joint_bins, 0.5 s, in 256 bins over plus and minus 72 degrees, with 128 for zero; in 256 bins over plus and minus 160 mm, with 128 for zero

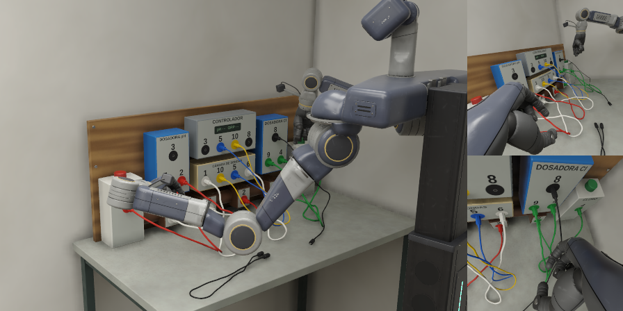R joints 49 84 -70 86 70 -101 86, 532 -261 296, -15 42 -90, 57 -71 -42, 13, tips 17 27 106, 17 67 108, 6 44 74, -10 40 66, -21 39 60. L joints 47 47 -10 57 85 -115 -55, 478 325 244, -11 -67 -74, -58 64 -50, 12, tips 15 -27 124, 15 -66 125, 7 -44 74, -10 -40 66, -21 -39 59. Torso joints 644. Base. Camera -606 1300 769, 65 -71 -26, -73 -68 1

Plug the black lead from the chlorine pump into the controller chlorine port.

129 128 128 129 128 128 128 35 128 128 128 128 128 128 128 128 128 128 128 128 128 128 128 128 127 128 129 128 128 129 33 128 128 128 128 128 128 128 128 128 128 128 128 128 128 128 128 179 217 108
